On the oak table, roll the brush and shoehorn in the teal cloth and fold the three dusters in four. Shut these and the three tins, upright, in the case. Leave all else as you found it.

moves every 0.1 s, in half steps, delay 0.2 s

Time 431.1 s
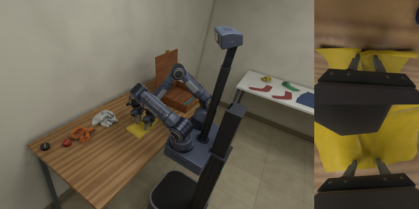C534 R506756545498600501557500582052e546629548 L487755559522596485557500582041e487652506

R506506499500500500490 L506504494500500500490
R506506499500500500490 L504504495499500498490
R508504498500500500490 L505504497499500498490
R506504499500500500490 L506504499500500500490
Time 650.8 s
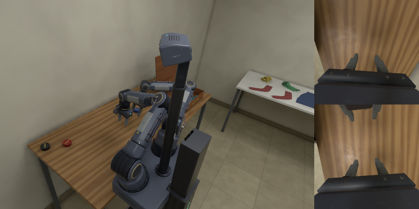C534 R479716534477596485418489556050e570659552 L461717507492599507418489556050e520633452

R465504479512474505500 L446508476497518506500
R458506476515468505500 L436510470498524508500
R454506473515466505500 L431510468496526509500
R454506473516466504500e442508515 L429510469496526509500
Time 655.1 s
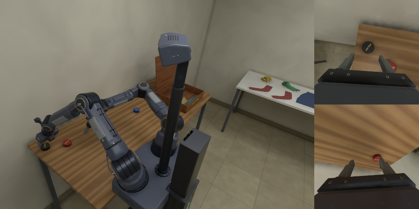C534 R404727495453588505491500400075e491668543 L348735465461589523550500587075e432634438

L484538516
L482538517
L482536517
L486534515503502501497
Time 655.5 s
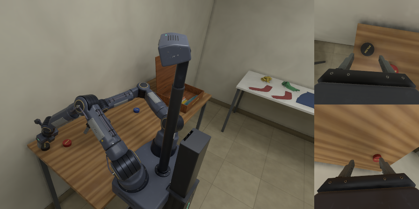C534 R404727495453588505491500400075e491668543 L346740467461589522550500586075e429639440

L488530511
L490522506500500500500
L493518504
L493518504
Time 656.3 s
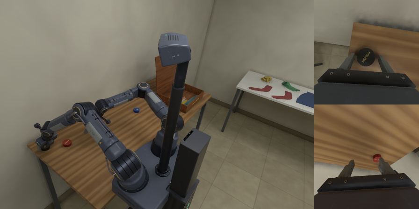C534 R404727495453588505491500400075e491668543 L340753472461589523551500586072e424652443

hold
hold
L502498499501500502495
hold
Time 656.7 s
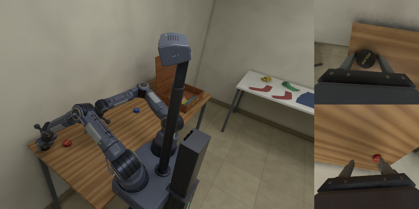C534 R404727495453588505491500400075e491668543 L340754472461589523551500586072e423653444

hold
hold
L503498498500500500495
hold
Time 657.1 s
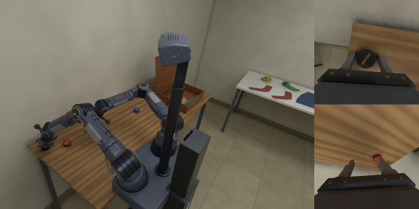C534 R404727495453588505491500400075e491668543 L340754472461589523551500586067e423653443

L502498499500500500495
hold
L502498499500500500495
hold
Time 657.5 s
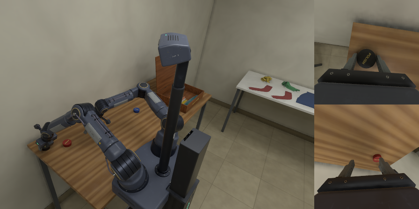C534 R404727495453588505491500400075e491668543 L340754472461589523551500586057e423653443

L502498499500500500495
hold
L502498499500500500495
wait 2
R488504495 L503484498
R474508494 L504470495
R468510493 L505460493
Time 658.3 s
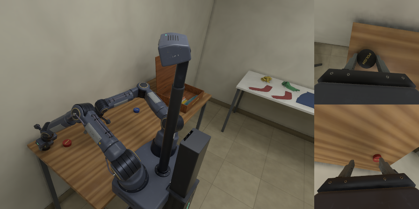C534 R404727495453588505491500400075e491668543 L340754472461589523551500586054e423653443

R470510492500498500500 L506462490498500501500
R471512487e476520482 L509458479
R474514483e475522480 L513458467
R475512480e473518477 L514456460
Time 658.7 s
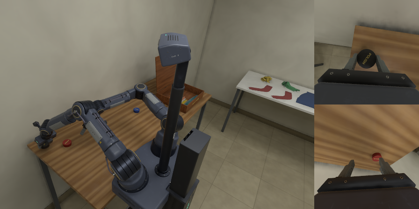C534 R397730494454588504491500400075e485671539 L340746471461589523551500586054e426646442

R475514480 L514458457
R476514482 L514458457
R475514480 L515458459
R475512480 L515458459
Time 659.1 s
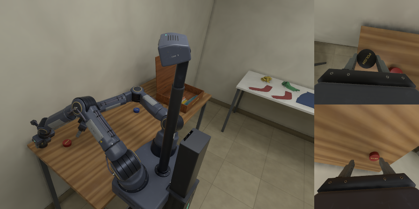C534 R391734490454589504491500400075e480674534 L343738462460589523551500586054e428636436

R476514482 L516460460
R476516486 L521468465
R478520490 L528478468e512470472
R477520492 L529484467e511472471
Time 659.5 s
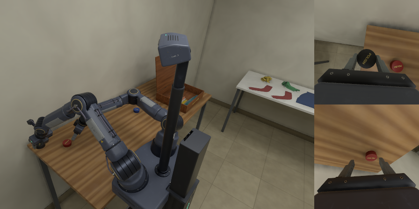C534 R386736487454588504491500400075e476676530 L345730454460589523551500586054e431630432

R477522492 L529484467
R479522491 L530484469
R479520491e486528480 L530484469
R477520492e484526477 L530482469
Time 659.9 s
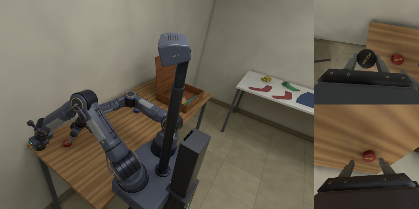C534 R379742484454588504491500400075e471680524 L351726447460589523551500586054e434622424

R479522491498500501497 L531484470
R484520496 L526488478
R490518499 L520492486
R493514500 L517494490
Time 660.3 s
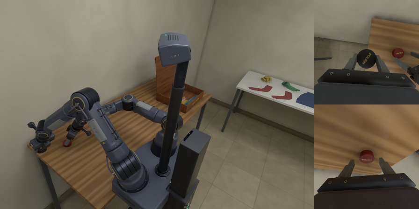C534 R374747483454588504491500400075e469684520 L357723440460589523551500586054e438617418

R494516501 L517494490
R494516501 L517496490
R494516501 L517496490
R494516501 L518494492
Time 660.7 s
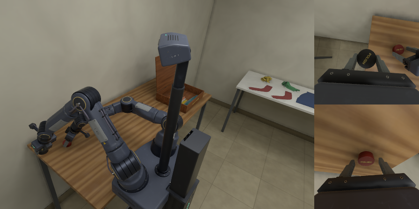C534 R372750483453588504491500400072e468686518 L360722438460589523551500586054e439615417

R494516501 L517494493
L511496496
R500500500
hold
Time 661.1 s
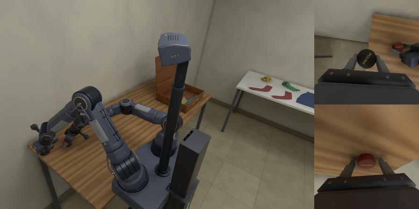C534 R371754483453588504491500400072e467688516 L363722436461589523551500586054e441613415

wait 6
R503496501500500500495
hold
hold
hold
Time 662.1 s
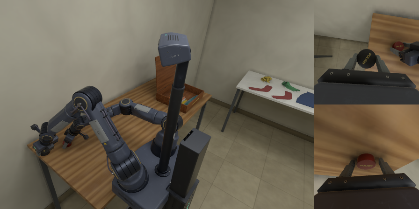C534 R370754483453588504491500400072e467688516 L363722436461589523551500586054e441613414

R503498501500500500495
hold
R503498501500500500495
hold
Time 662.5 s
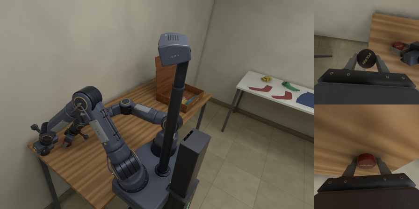C534 R370754483453588504491500400062e467688516 L363722436461589523551500586054e441613414

R504498500500500500495
hold
R503498501500500500495
hold
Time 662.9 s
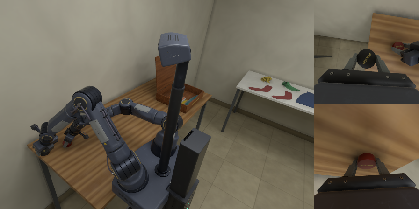C534 R370754483454588504491500400055e467688516 L363722436461589523551500586054e441613414

R502498499500500500495
hold
hold
hold
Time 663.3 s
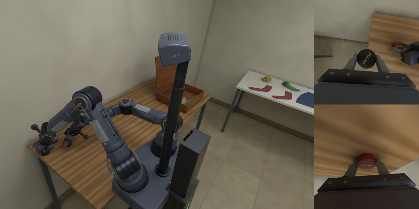C534 R370754483454589504491500400054e467688516 L363722436461589523551500586054e441613414

R508484502 L509498499
R512470505e504488511 L513498499
R515462505501502502500e506486515 L515498498
R517464506 L519498501
R534464519500504500500 L525498507
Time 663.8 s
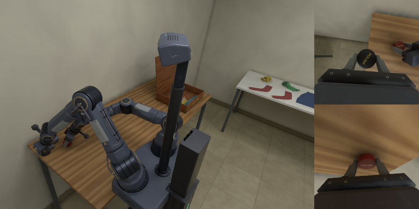C534 R372750484454588504491500400054e468686518 L365722436461589523551500586054e442612414

R553464532500508500500 L531496514500502500500e517494513
R564466539500510500500 L534496519500504500500e517494513
R564468539499508498500 L534498519500506500500e516494507
R563468537499508498500 L534498519500506500500e514494504
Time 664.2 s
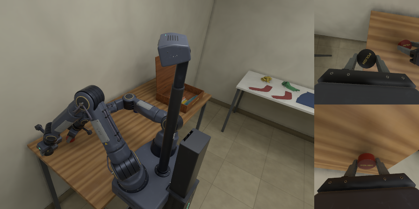C534 R380743488453588506487500401054e474679528 L370721437461589523552500586054e446611415

R563468537500510500500e543480547 L535498517500504500500
R564468539500510500500 L534496519500504500500
R564468539500510500500 L534498519500506500500
R564466539500510500500 L535498517
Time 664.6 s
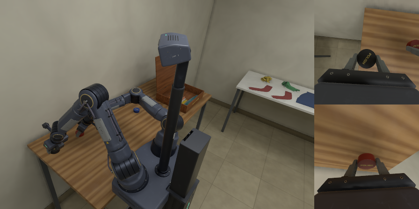C534 R391737495454588509481500402054e482675536 L376721441462589524554500584054e449609415

R563466537499510498500e551476535 L535498517500504500500
R563468537501510497500e552480534 L535498517502504499500
R562470538502508499500e556478532 L534498519502506499500
R561478541500510500500e557480530 L541498531500506500500
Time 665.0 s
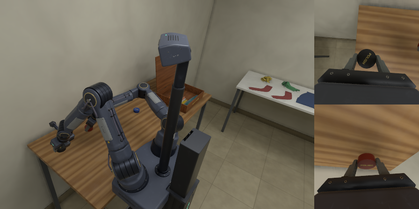C534 R405730503454588512474500403054e493669544 L383721445463589526557500582054e452608415

R562486543500510500500e561482529 L548498544500508500500
R561492545500510500500e562484527 L552498550500508500500
R560492544500510500500e562486524 L551498549500508500500
R559492542499512498500e560486520 L551498549500508500500
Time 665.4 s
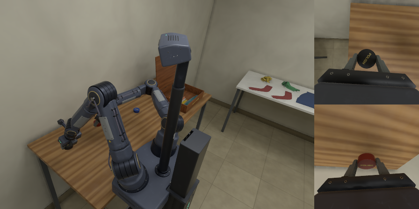C534 R420726513456588516467500406054e509664552 L393721453464589528561500579054e459606418

R559492542500512500500e563484517 L551498549500508500500
R557492543500510500500e564486514 L551498549500508500500
R560492544500510500500e567488512 L554498549500508500500
R560492544500510500500e567486507 L551498549500508500500
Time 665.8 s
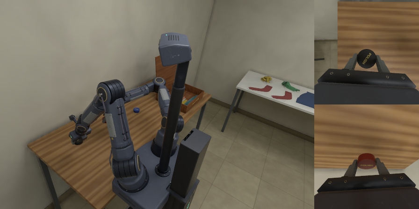C534 R430724521457588519460500408054e519661555 L402721462466589529565500576054e464606422

R560492544502512499500e571486507 L551498549502508499500
R560492544502512499500 L551498549502508499500
R559492542500510500500 L550498547500508500500
R559492542500510500500e571486496 L550498547500510500500
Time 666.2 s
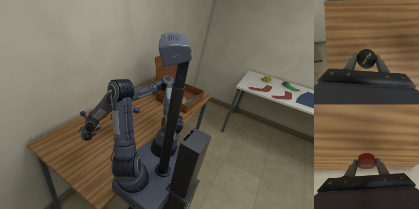C534 R445723532459588523452500412054e538657557 L415721474468589532570500571054e475607430

R557492539500510500500e568490493 L549498545500508500500
R534496522 L529498527
R513498506 L511498507502502499500
hold
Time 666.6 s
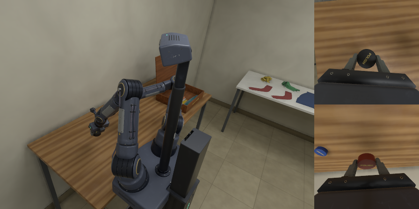C534 R456722540460588525446500416054e550655556 L424721483469589533574500568054e483609434

hold
hold
R503498498500502500500
B500499500
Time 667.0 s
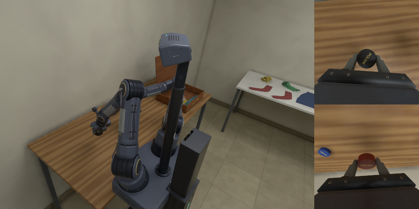C534 R457722541460588525446500416054e551655556 L425721485470589534574499567054e483609434

B500495500
B499489500
B499483500
R503498501 L503498501499500503500 B499477501
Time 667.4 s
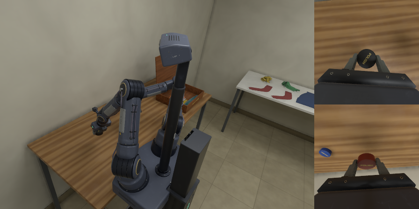C534 R458722542461588526445500417054e553654557 L426721485470589534574499567054e484609435

B498471501
B497466500
B497461500
B498456501
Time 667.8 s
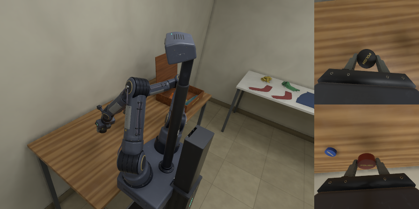C534 R463722549461588526445500416054e557654563 L431721492469589534574500567054e490609442

B497452501
B497447501
B496442501
B496439501
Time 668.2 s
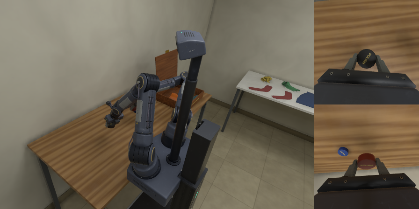C534 R474722564461588525445500416054e568654578 L443721507469589534574500567054e501609456

B496436500
B496433500
B496430501
B495429501
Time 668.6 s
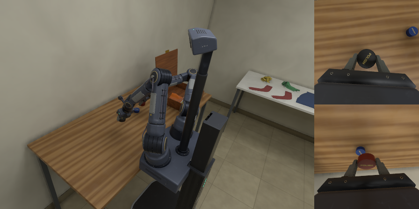C534 R490722584461588525445500416054e584654598 L459721527469589534574500567054e517609477

B495426501
B495426501
B496424501
B496426501
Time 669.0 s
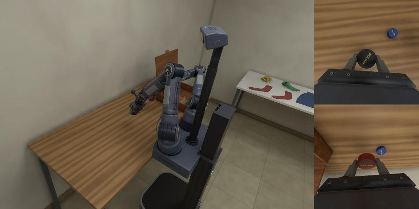C534 R509722608461588525446500416054e602654622 L477721551469589533574500567054e536609500

B495426501
B495425501
B495428501
B496430501
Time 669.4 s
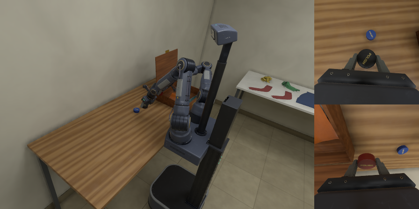C534 R528722633461588525446500416054e622654648 L496721576469589533574500568054e556609526

B496432501
B496434501
B496435501
B496439501
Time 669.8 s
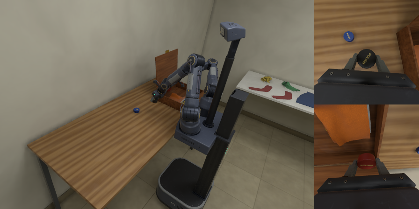C534 R546722657460588525446500416054e640654672 L515721600469589533573500568054e574609550

B496444501
B496447501
B497452500
B498456500
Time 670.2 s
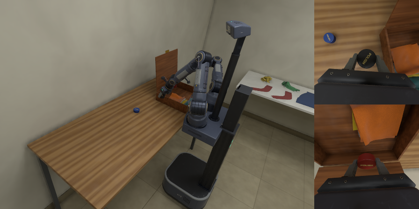C534 R562722678460588525446500416054e655654693 L531721620469589533573500568054e590609571

B498462501
B498467501
B498473500
B498478500
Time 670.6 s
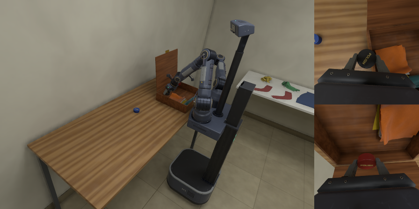C534 R573722693460588525447500415054e666654708 L542721635469589533573500568054e601609586

B499485500
B500491500
hold
hold
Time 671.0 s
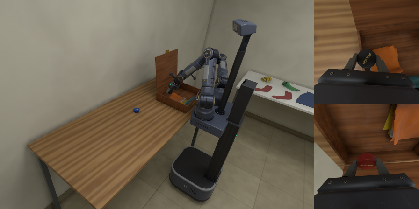C534 R579722701460588525447500416054e673654717 L548721643469589533573500568054e607609594

hold
hold
hold
hold
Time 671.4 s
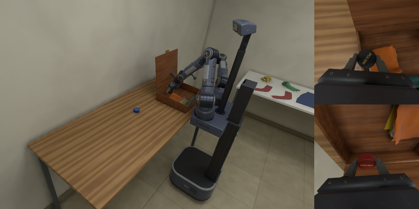C534 R579722701460588525447500415054e673654717 L548721643469589533573500568054e607609594

hold
R494518506
R487538514
R484548516
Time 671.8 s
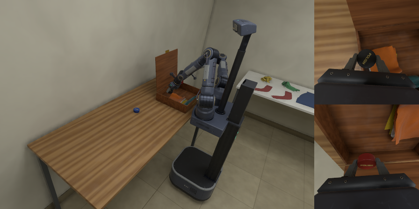C534 R579722701460588525447500415054e672655717 L548721644469589533573500568054e607609594

R484546516e481538511
R484546516500502500500e482544513
R486544515
R490536510
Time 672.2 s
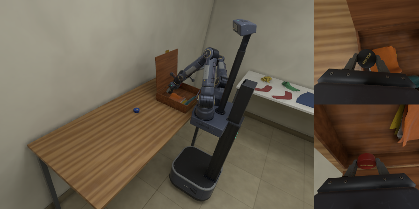C534 R576731705460588525446500416054e670661719 L548721644469589533573500568054e608609594

R495530503
R497526499
R497526499
R496526500e493526504
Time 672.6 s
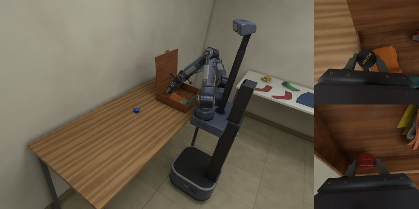C534 R574740708461589525446499416054e667667721 L548721644469589533573500568054e607609594

R496526500
R498526501
R497524499
R499514498
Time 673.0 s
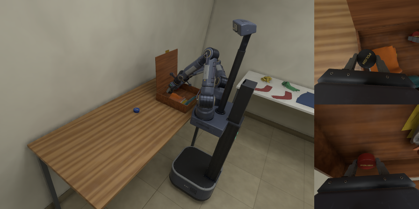C534 R573746708461589525446500416054e665672721 L548721644469589533573500568054e607609594

R501504497
hold
R501498497
hold
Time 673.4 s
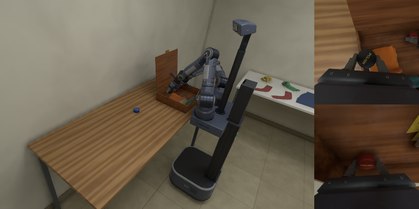C534 R572750709461588525446500416054e665674722 L548721644469589533573500568054e607609594

hold
R500498496
R498498497
hold
R501498497
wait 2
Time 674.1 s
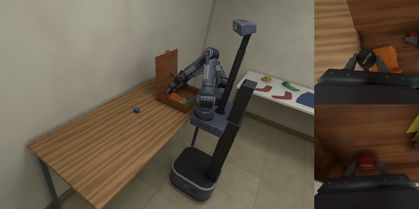C534 R572750708461589525446499416054e664674722 L548721644469589533573500568054e607609594

hold
R501502497
R501504497502500499500
R502506499
R502504499
R502504499
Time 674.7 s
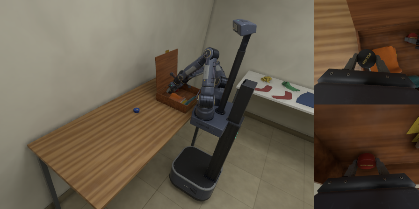C534 R572751708461589525446500416054e664675722 L548721644469589533573500568054e607609594

R501504497
R501506497
R501498497
hold
